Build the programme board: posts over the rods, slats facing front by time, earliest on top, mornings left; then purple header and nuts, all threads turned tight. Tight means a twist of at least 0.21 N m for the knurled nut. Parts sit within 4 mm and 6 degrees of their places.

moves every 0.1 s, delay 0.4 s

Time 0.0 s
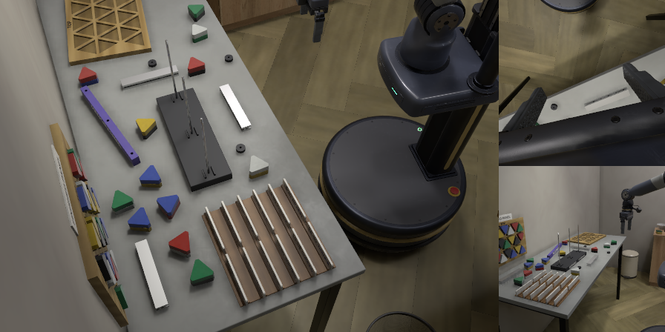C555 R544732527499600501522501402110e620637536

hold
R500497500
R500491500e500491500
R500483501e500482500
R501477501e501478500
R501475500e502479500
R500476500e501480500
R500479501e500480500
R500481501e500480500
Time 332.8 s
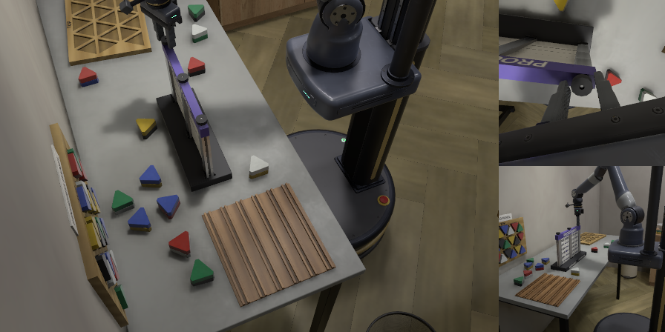C555 R446732512500600500423500563036e515625514

R501499501499445500500
R501499501500444500500
R500499500500445500500
R500500500500444500500
R501500500500444500500
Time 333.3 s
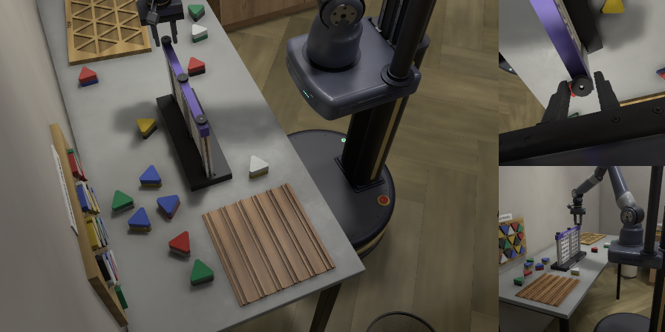C555 R446732512500600500406500465036e515625514

R501500500500445500500
R501499501499445500500
R500499501499444500500
R500499500500445500500
R501500500500445500500
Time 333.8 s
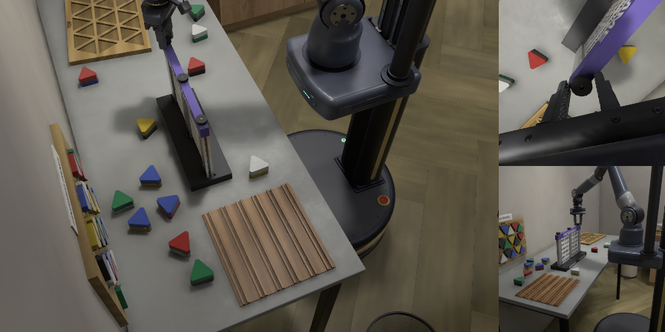C555 R446732512500600501482501402036e515625514

R501500500499445500500
R501500501499444501500
R501500501500444501500
R501499500500444500500
R500499500500444500500
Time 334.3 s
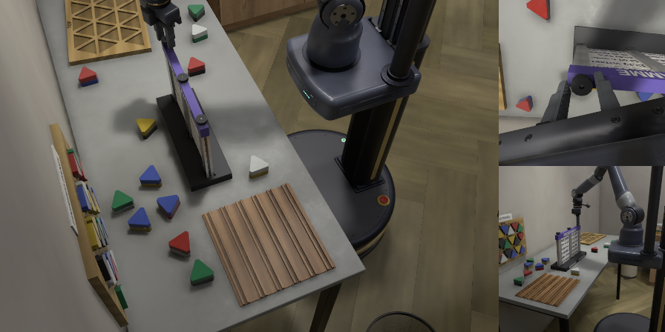C555 R446732512500600500576500435036e515625514

R500500500500445500500
R501500501500445500500
R501499500499445500500
R501499500499446500500
R500499501499456501500
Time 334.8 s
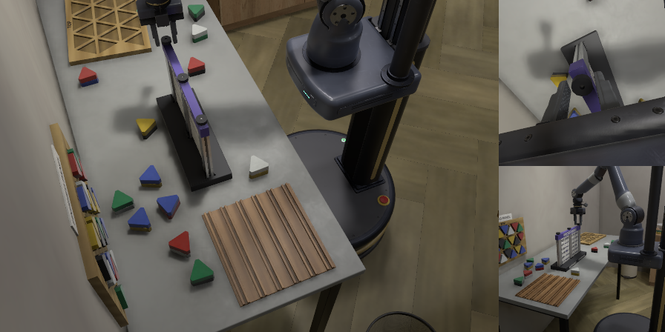C555 R446732512500600500595500532036e515625514

R500500501500470501464
R501500500500495500500
R501500500500518500500
R501499500500537500500
R501499500500549500500
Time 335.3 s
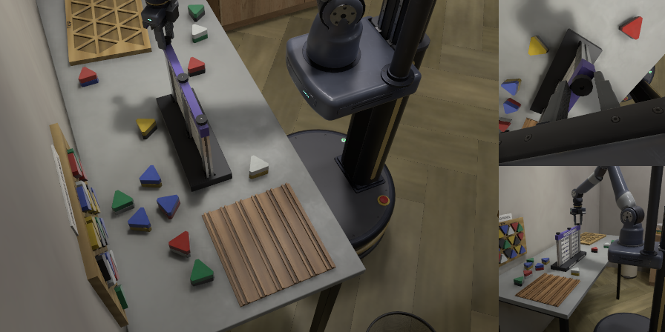C555 R446732512500600500532500595036e515625515

R501499500500553500500
R501499500500555500500
R501499500500556499500
R501499500500555499500
R501499500501555499500
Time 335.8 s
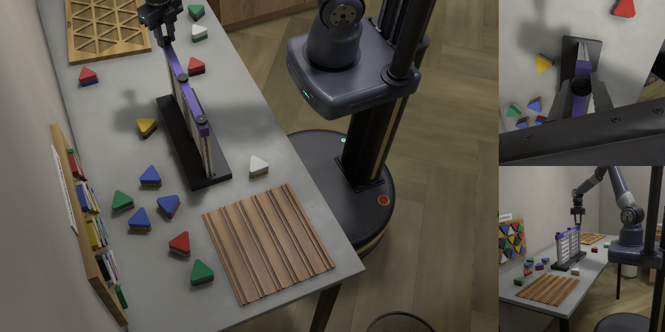C555 R446732512500600500576500565026e515625514

R501499500501554499500
R501499500500555499500
R501499500500554499500
R501499500500555499500
R500499500500556500500
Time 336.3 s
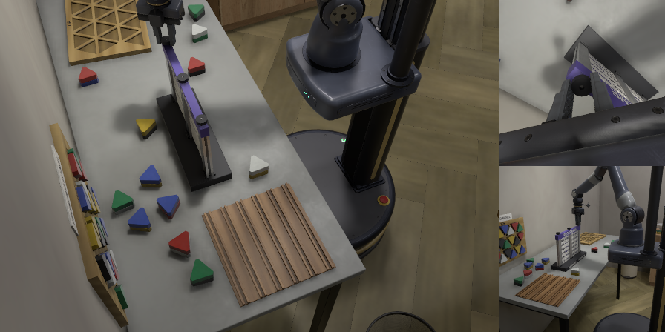C555 R446732512500600500595501468026e515625514

R500499500500555500500
R500499500500555500500
R500499500500556500500
R500499500500555500500
R500499500500555500500
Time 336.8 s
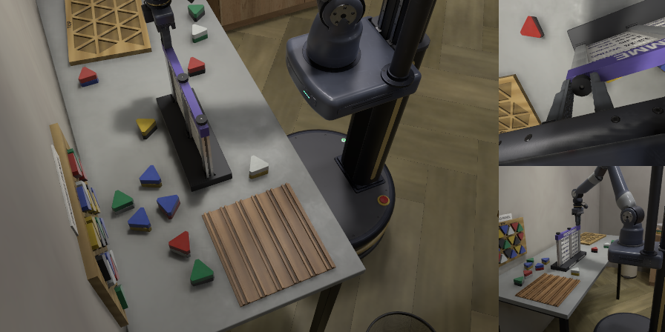C555 R446732512500600501523501403026e515625514

R500499500500555500500
R501499500500556500500
R501499501500556500500
R501499501500555500500
R501499501500554500500
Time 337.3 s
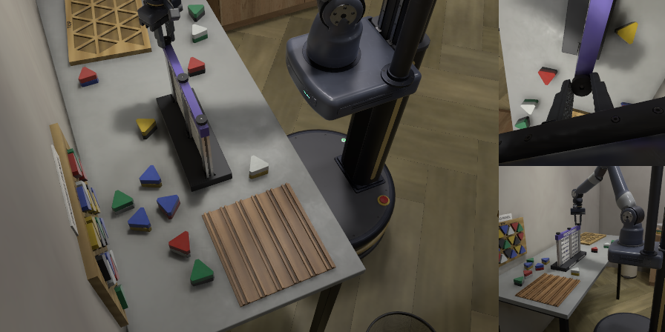C555 R446732512500600501429500430026e515625514

R501499500500555499500
R501498500500554499500
R501498500500554499500
R501498500500553499500
R501498500500543499500
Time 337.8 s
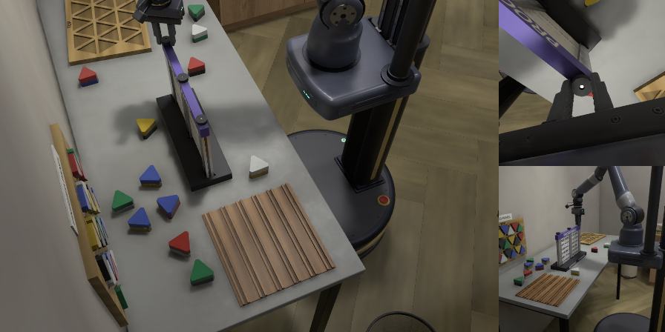C555 R446732512499600500404499527026e515625514

R501498500500531499500
R501498500500516500500
R501498500500506500500
hold
hold
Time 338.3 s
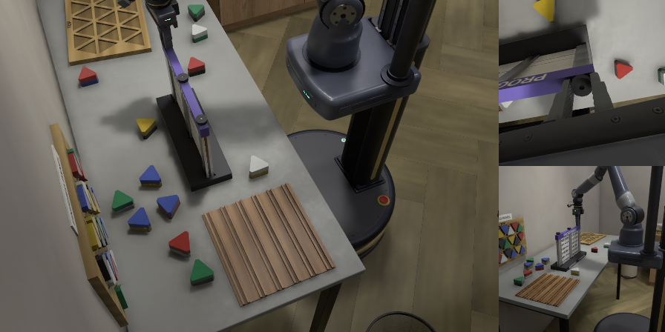C555 R446732512500600500461499592026e515625514

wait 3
R501497500
hold
hold
R501497500500492500510
R501497500500482500500
R502498501499467500500
R501500501499452500500
R501500501500446500500
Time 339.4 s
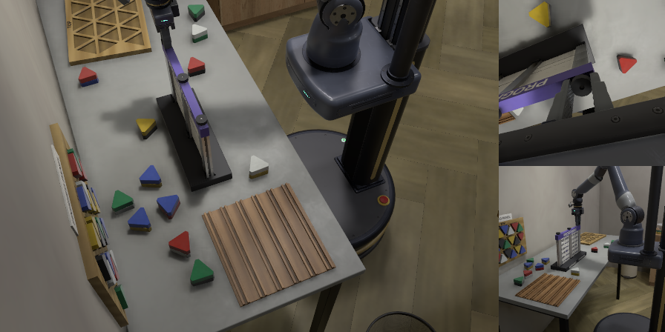C555 R446732512500600501470499595026e515625514

R500500500500444500500
R501500500500445500500
R501500500500444500500
R501499500499445500500
R500499500499445500500
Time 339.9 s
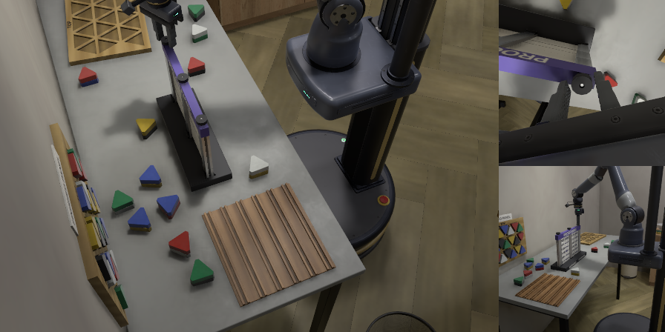C555 R446732512500600500416500555036e515624514

R500499501500445500500
R501500501500444500500
R501500500499444500500
R501500500499444500500
R500499501500445501500
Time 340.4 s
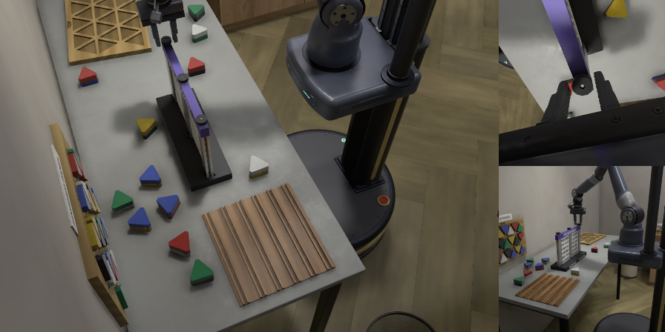C555 R446731512500600500410500457036e515624514

R501499501500445501500
R501499500500445500500
R501500500500444500500
R500500500500444500500
R500499501500445500500
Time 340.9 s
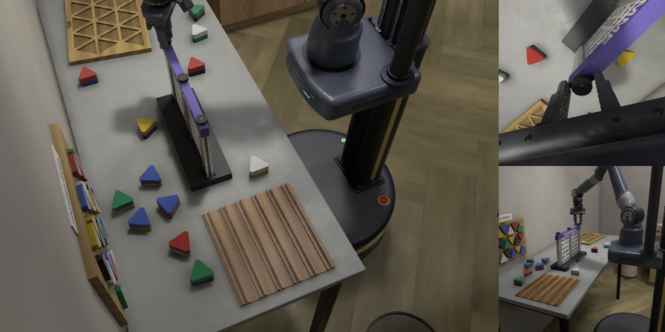C555 R446732512500600500493500400036e515624514

R501499500500445500500
R501500500499445500500
R501500500499445500500
R500499501500445500500
R500499501500445501500
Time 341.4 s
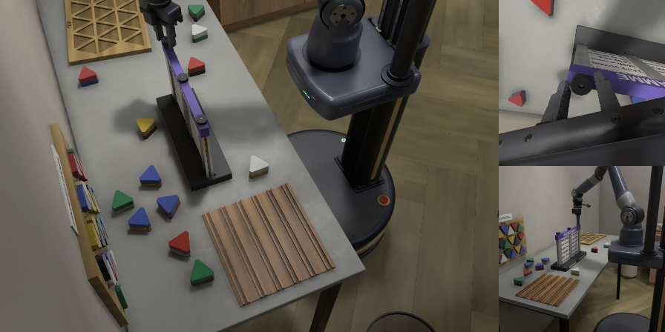C555 R446732512500600501582500443036e515624514

R501500500500444501500
R501500500500445500500
R501499500500446500500
R500499501499458500500
R501499501499471500464
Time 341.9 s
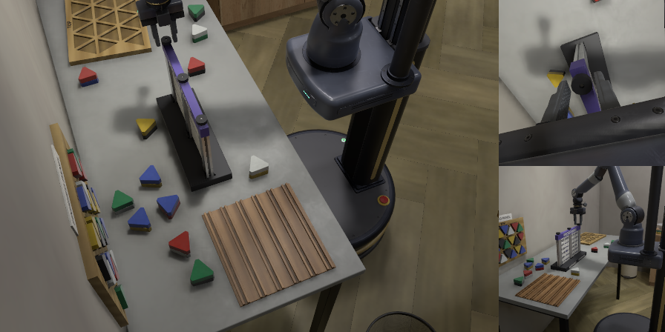C555 R446732512500600500590500543036e515624514

R501500501500494500500
R501500500500518500500
R500500500500537500500
R500500500501549500500
R500500501501554500500
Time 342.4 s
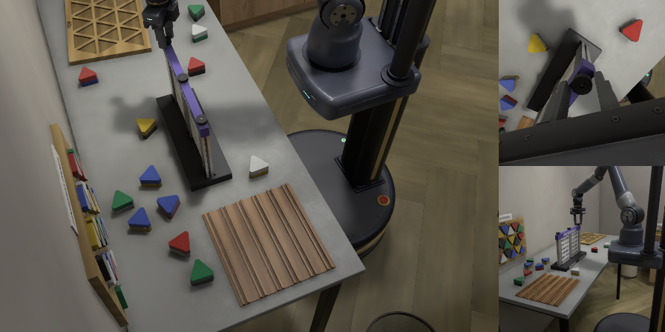C555 R446731512500600500528500596032e515624515

R501500501500555500500
R501499501500556500500
R501499501501554499500
R501499501501555499500
R501499501500555499500
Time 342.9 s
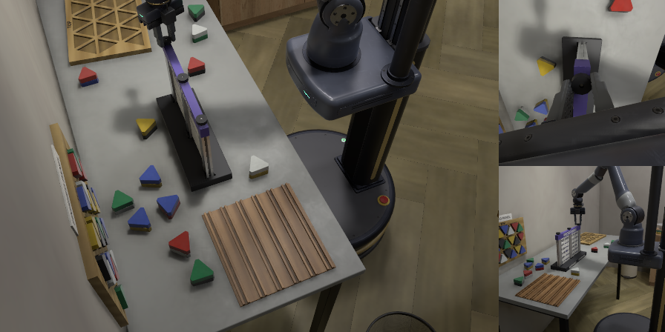C555 R446732512500600500582500557027e515624514

R501499501500555499500
R502499501500555499500
R502499501500554499500
R502499501500555499500
R502499501500554499500
